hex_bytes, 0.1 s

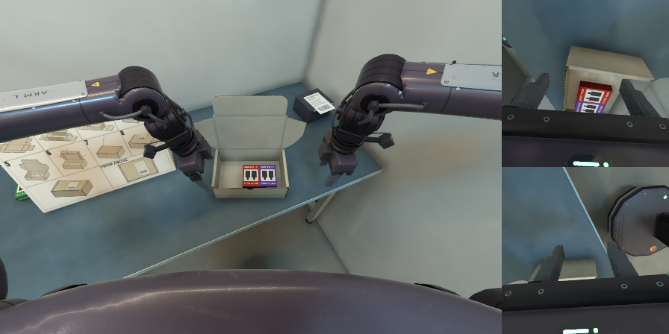R 214 482 303, -1 100 0, 0 0 -100, 60. L -124 498 316, 25 97 2, -10 0 100, 99. Base. Head 0 56. Camera 1418, 0 83 55, 100 0 0

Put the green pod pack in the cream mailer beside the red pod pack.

80080080080080080074894778D7A67F58007B2192800800800800800
